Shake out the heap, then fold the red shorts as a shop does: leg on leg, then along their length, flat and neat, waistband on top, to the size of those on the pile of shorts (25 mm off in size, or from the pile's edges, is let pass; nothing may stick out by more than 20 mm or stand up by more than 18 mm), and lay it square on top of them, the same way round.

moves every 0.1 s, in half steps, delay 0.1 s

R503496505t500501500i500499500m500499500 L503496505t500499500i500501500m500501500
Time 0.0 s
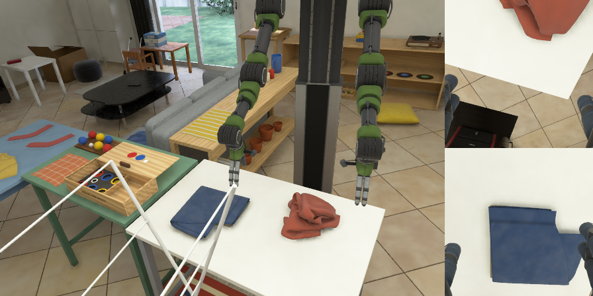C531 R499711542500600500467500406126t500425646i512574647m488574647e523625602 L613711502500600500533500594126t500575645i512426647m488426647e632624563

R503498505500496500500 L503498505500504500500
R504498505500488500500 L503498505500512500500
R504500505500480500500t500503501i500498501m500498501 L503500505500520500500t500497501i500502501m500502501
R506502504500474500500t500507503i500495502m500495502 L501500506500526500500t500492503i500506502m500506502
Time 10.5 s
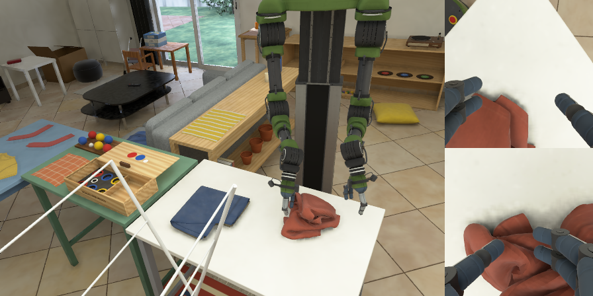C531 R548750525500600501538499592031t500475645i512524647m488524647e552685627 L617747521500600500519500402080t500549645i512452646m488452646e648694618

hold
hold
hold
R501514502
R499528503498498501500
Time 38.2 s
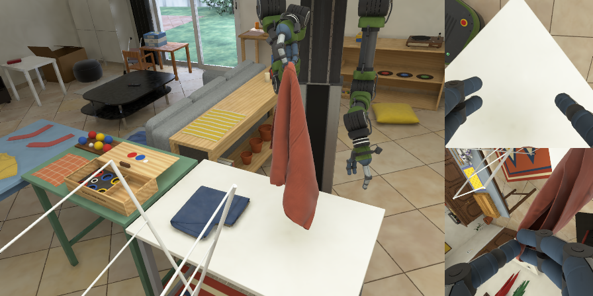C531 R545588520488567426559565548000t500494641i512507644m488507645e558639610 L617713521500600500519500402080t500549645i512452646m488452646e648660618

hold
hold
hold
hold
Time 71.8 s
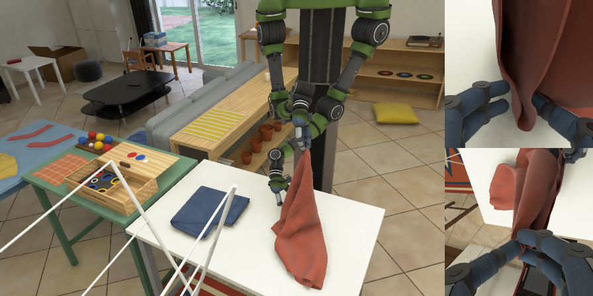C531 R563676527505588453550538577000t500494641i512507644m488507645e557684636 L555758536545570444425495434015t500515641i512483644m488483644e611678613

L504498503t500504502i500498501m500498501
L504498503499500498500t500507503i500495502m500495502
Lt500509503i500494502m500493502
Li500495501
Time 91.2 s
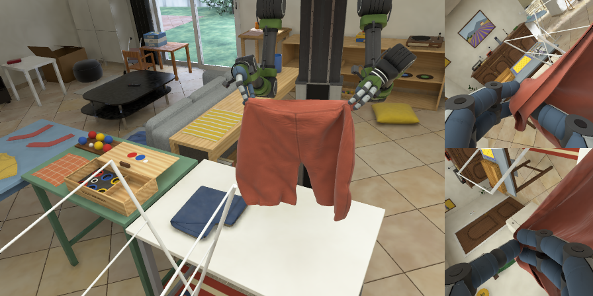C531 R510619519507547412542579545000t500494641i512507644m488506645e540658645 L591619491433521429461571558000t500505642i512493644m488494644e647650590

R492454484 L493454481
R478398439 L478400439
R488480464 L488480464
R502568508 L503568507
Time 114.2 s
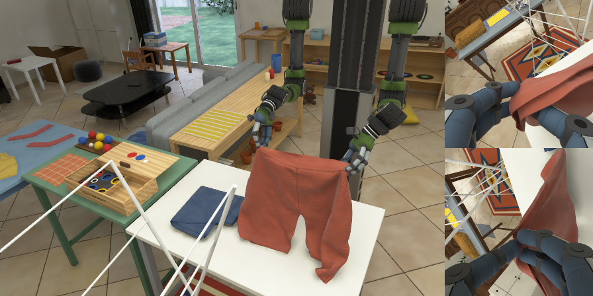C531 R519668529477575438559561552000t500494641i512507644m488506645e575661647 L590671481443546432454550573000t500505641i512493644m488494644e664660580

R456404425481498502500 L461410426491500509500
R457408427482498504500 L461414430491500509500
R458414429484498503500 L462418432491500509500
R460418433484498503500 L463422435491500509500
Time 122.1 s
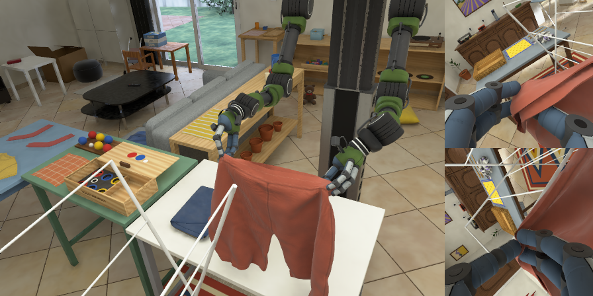C531 R488644477477556420554576537000t500494641i512507644m488506645e551640605 L561649431439531427448553567000t500505641i512493644m488494644e643633538

hold
hold
R533506557505502497500 L533504555504500498500
R567516610509502496500 L566512608505500496500
R598528657515502495500 L596522654508502494500
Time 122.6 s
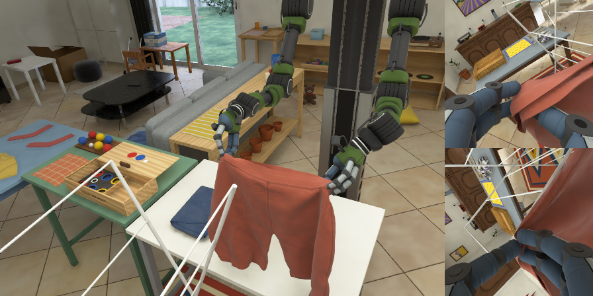C531 R491646482477558422555574538000t500494641i512507644m488506645e554644609 L564651436439533428448553567000t500505641i512493644m488494644e645638542

R625558698522502494500 L623552697511502490500
R649604733530500493500 L643594731516500486500
R663666759539500493500 L658652757519500480500
R668728770549500491500 L664712766526500475500
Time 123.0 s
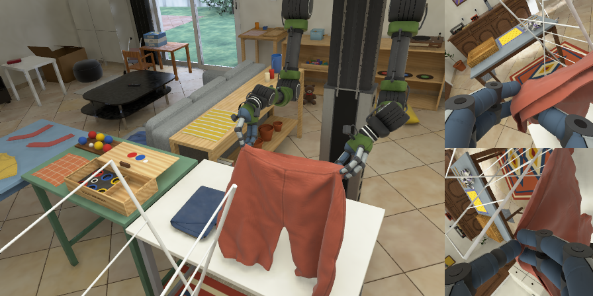C531 R512659514478568430558567547000t500494641i512507644m488506645e570659637 L584663468441541430452551571000t500505641i512493644m488494644e660657570

R665782769554500488500 L660760763529500473500
R656826754560502487500 L651804747533500471500
R641848730562502486500 L635824724532500470500
R620844696560500487500 L613820690532500470500
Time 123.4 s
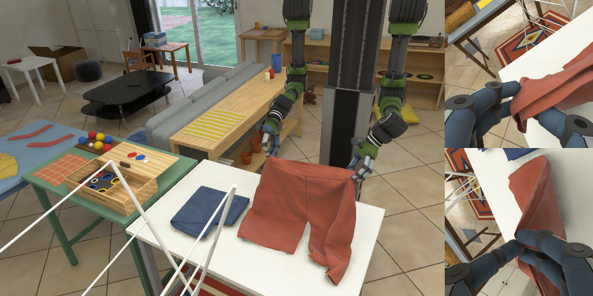C531 R537706554483587453562547563000t500494641i512507644m488506645e584661672 L609706506449559438459546579000t500505642i512493644m488494644e675662606

R598814657555500490500 L591792652529500471500
R573760618547498491500 L569742614527500477500
R552696584536500492500 L549684581520500482500
R531628552 L530620550514500487500
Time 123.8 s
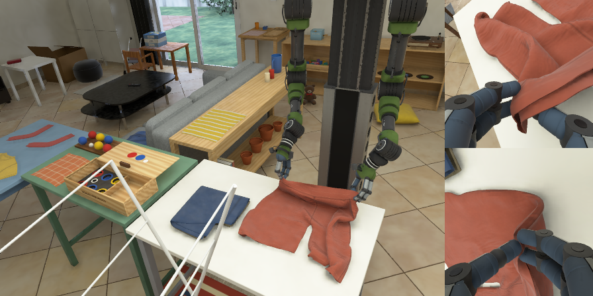C531 R550750575488597477564525573000t500494641i512507644m488506645e583661676 L621747526457574447465540585000t500505641i512493644m488494644e678661613

R518574529512500497500 L517568527
L509532514
hold
hold
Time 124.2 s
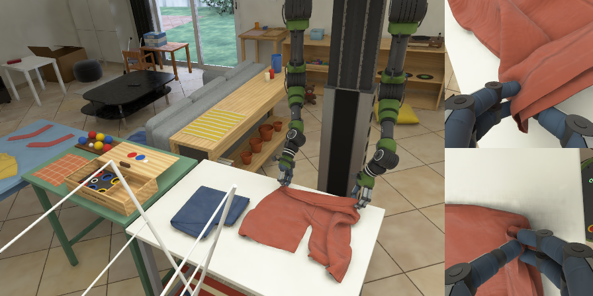C531 R552759578489598482564521574000t500494641i512507644m488506645e582661673 L623756529460576450466539586000t500505641i512493644m488494644e677661611

hold
R501500502
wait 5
L500500500
hold
hold
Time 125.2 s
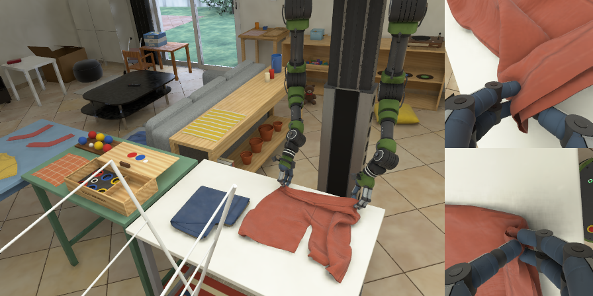C531 R552759579489598482564521574000t500494641i512507644m488506645e582661673 L623756529460577450466539586000t500505641i512493644m488494644e677661611

hold
R503496505 L503496505
R504494509 L505494511501498502500
R508490516 L510492517501496502500
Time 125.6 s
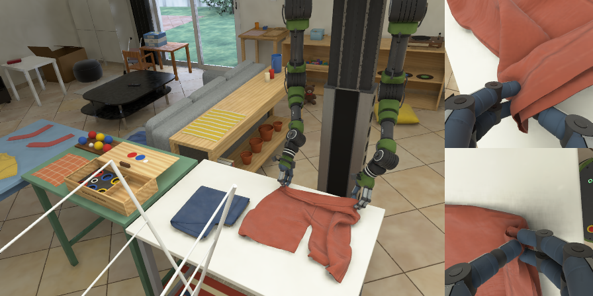C531 R553759579489598482564521574000t500494641i512507644m488506645e582661674 L623756530460577450466538586000t500505641i512493644m488494644e677661611

R509488520 L514490525502492504500
R514488525 L516492530502492504500
R515490528 L518492534503490505500
R517494532 L521494536504490505500
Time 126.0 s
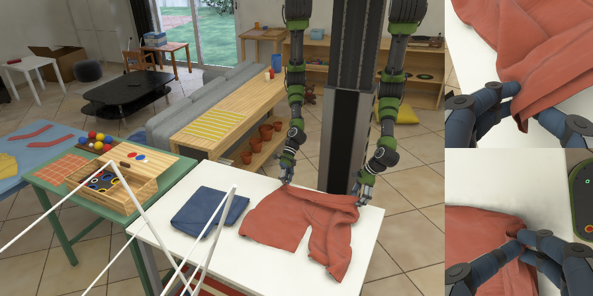C531 R554757582489598482564521574000t500494641i512507644m488506645e582660677 L625755533461577449462537585000t500505641i512493644m488494644e679661616

R517494532501498502500 L522494538504488505500
R518498534 L521498541
R518502534 L521500541502494504500
R515508533 L519506540
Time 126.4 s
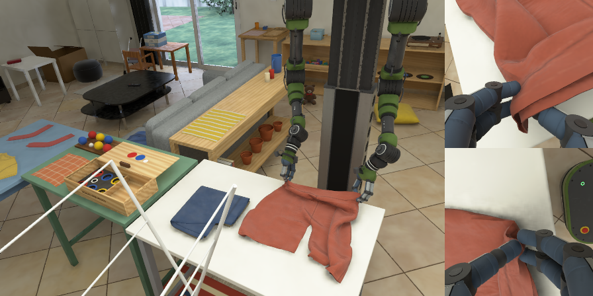C531 R557757586489598482563521574000t500494641i512507644m488506645e582660681 L628754538462577448457535583000t500505641i512493644m488494644e680659621

R515514533 L518510538
R513518527 L516512534500498500500
R514518525 L512514530
R511518519 L509512524
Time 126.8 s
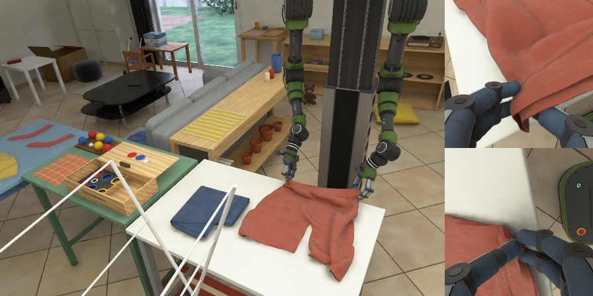C531 R559759591488598482563521575000t500494641i512507644m488506645e581659685 L631756545462576448456534583000t500505641i512493644m488494644e681658626

R509514514 L507510521501500497500
R504510509 L504506514
hold
hold
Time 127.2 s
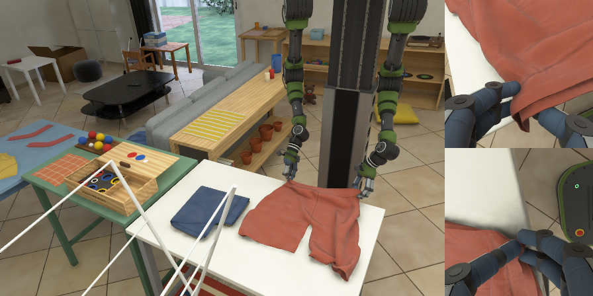C531 R560761593488598483563521575000t500494641i512507644m488506645e581659685 L632757547463577448456534583000t500505641i512493644m488494644e682657627

hold
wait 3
R500502500t500519489i500484492m500483491 L503502501502496504500t500481489i500516492m500516492
Rt500510495i500491496m500491495 L504504500504492505500t500490495i500509496m500509496
R500504500t500496502i500503501m500503500 L504504500507488506500t500504502i500497501m500496501
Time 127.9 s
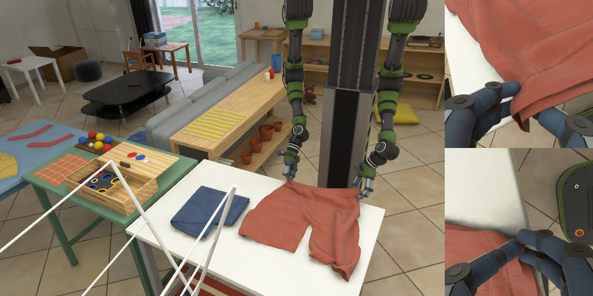C531 R560761593488598483563521575000t500494641i512507644m488506645e581659685 L632758547463577448454533583000t500505642i512493644m488494644e681658627

R501504502t500489504i500509502m500510502 L502504499507486506500t500511503i500491502m500491502
R501506502t500484504i500514502m500514502 L500502500507486506500t500517504i500486502m500486502
Rt500489503i500509502m500510502 L500502500508486503500t500512503i500491502m500492502
R500504500t500491501i500509501m500509501 L500502500508486503500t500510501i500491501m500491501
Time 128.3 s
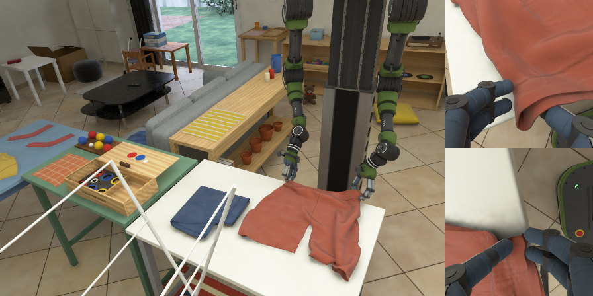C531 R560762593488598483563521575021t500481645i512518647m488518647e581659684 L632758547464578449448529580021t500520646i512482647m488482646e681658627

R500504500t500496500i500504500m500504500 L500504500508486503500t500504500i500496500m500495500
R500504500t500495500i500505500m500505500 L500504500509486505500t500505500i500494500m500494500
L503504501509486505500t500502500i500497500
R499496503t500496500i500503500m500504500 L519500498511486504500t500503500i500496500m500496500
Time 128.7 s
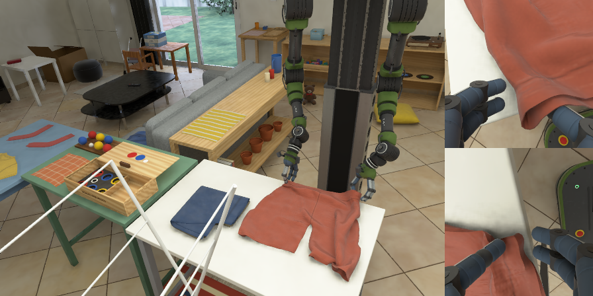C531 R560763593488598483563521575030t500476646i512523647m488523647e581659684 L632759547467580450442525578031t500525646i512477647m488477647e681658627

R499486507i500502500 L539498493512486501500m500498500
R494472511 L557492485513486500500
R492458515 L568488475513488500500
R490442511 L567472469515488500500
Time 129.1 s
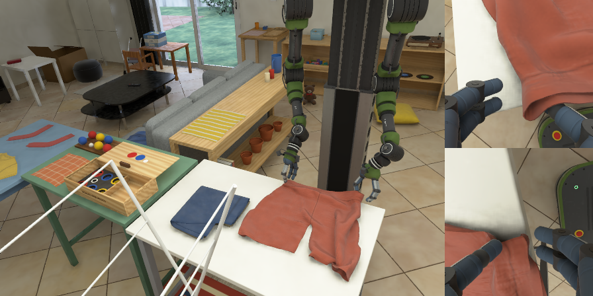C531 R560760595488598483563521575036t500473646i512526647m488526647e581658687 L639758545470583453436518574036t500527646i512474647m488474647e676658627

R489430510 L560454463515488500500
R489418505 L540428457515488500500
R491416504 L521410455514488498500
R494434501 L506424466
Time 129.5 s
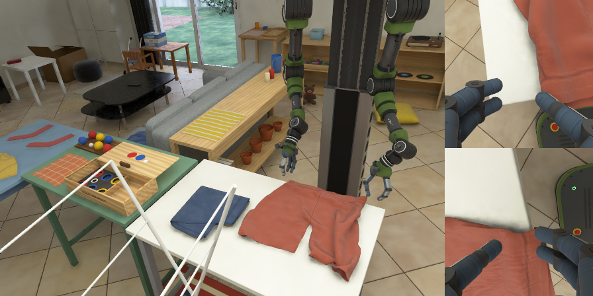C531 R558748596488598483563521575036t500473646i512526647m488526647e583656693 L647750539472586458431513571036t500527646i512474647m488474647e672658626

L500452482506494499500
L499480494
hold
hold
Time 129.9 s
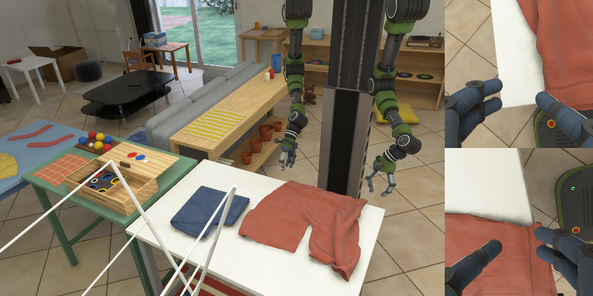C531 R557743596488598483563521575036t500473646i512526647m488526647e584655695 L647744537474588460429511570036t500527646i512474647m488474647e672658626

hold
hold
hold
R502500499
R501502497
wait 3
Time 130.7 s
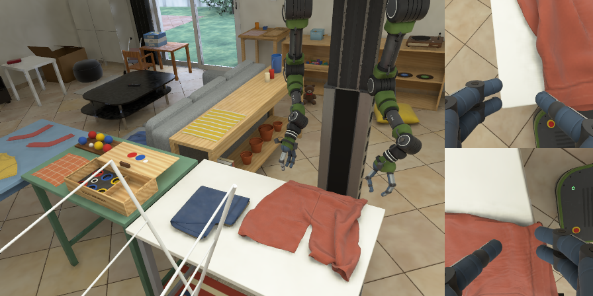C531 R557744595488598483563521575036t500473646i512526647m488526647e584655695 L647744536474588460429511570036t500527646i512474647m488474647e672658626

hold
R495490494499502498500t500497500i500503500m500503500 L495490494502496499500t500503500i500497500m500497500
R489482485501506497500 L488480484504492500500
R479470474501508497500t500498500 L481468474507488501500
R474462468501510497500 L477458464510484502500
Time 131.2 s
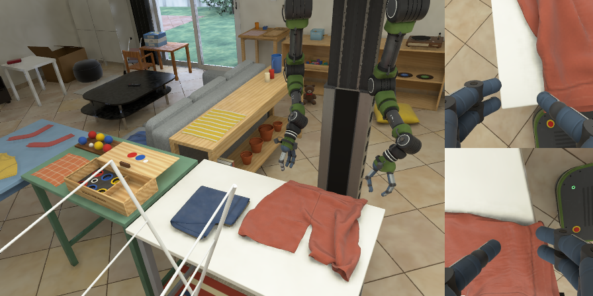C531 R557742594489598483565520574041t500470646i512528647m488529647e585655694 L646742535475588460428510568041t500530646i512471647m488472647e673659625

R468454460501512497500 L471450456514480502500
R465448454501514497500 L466444450516478501500
R460444448502516495500 L460438443516474501500
R455438442502516495500 L457434441517472503500
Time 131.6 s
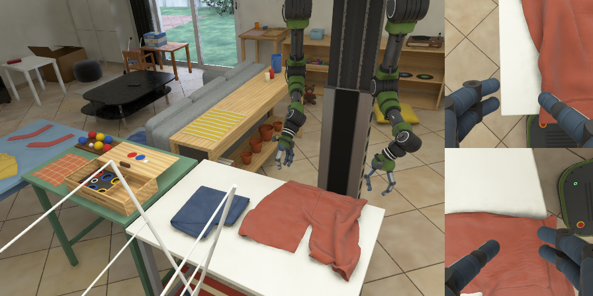C531 R552736588490598484570519569042t500470646i512528647m488529647e586657688 L641735529478591464421505561042t500530646i512471647m488471647e675660620

R451434437502518495500 L453428433519470502500
R449430433502518495500 L450426431521468503500
R447428430502520495500 L447424425521466503500
R446426426502520495500 L447422423521464503500
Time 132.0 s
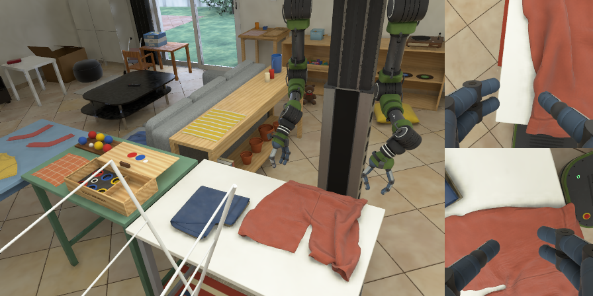C531 R545727580491599486576516564042t500470646i512528647m488529647e586659681 L635726520482594469413500549042t500530646i512471647m488471647e675661612

R444424422502522495500 L445422420521462501500
R443424421504522494500 L444422418521462501500
R442424419506522493500 L442424419520460500500
R442424419506524495500 L441426417517460499500
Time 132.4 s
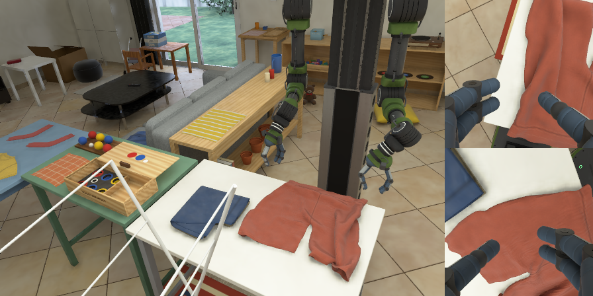C531 R535714566493599488584512554042t500470646i512529647m488529647e581662662 L626713506488597478404494529042t500530646i512471647m488471647e671662594

R442426419506524495500 L442428419516460497500
R442428419506524495500 L442430419516460497500
R445430420506522495500 L443432421516460497500
R448432421506522495500 L446436422514462498500
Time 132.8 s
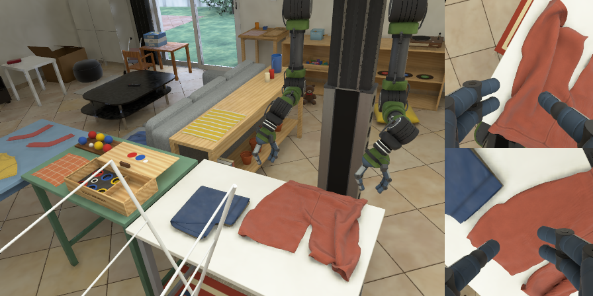C531 R526703553495600493590508543042t500470646i512528647m488529647e574661643 L617702493493599486400494507042t500530646i512471647m488471647e665660579

R449436424506520495500 L447440425514464498500
R451440428506520495500 L451444428512464497500
R453446432505518496500 L453448433512466497500
R457450436505518496500 L458452438510470498500
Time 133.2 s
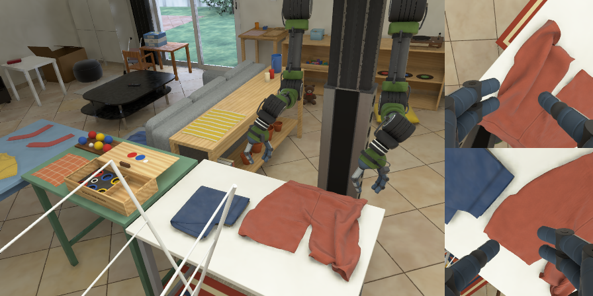C531 R518694541497600497594504533042t500470646i512528647m488529647e567656626 L609693481497600492401496487042t500530646i512471647m488471647e659655565

R462454443505516496500 L461458445510474498500
R467458449503514496500 L466464452508476498500
R473466457504512498500 L472470460508480498500
R478472466502510499500 L477474469506484499500
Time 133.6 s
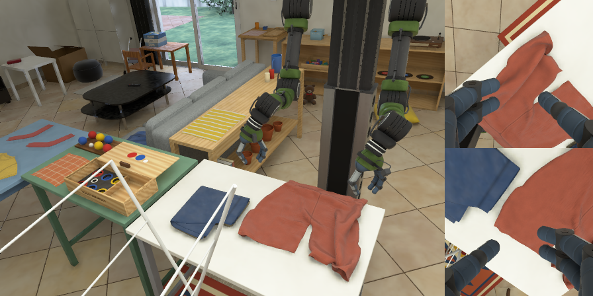C531 R512687532500600499597501525042t500470646i512528647m488529647e561649615 L603687472500600498404499473042t500530646i512471647m488471647e653649555

R485480478502506499500 L486482480504488498500
L491488491
hold
hold
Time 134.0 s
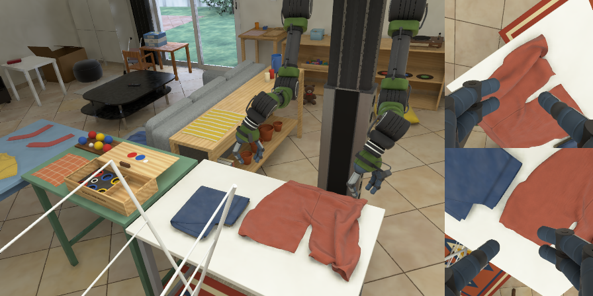C531 R510685528500600500598500522042t500470646i512528647m488529647e560647611 L600685469500600500406501467042t500530646i512471647m488471647e652647552

L501498502
hold
hold
hold
B503500500
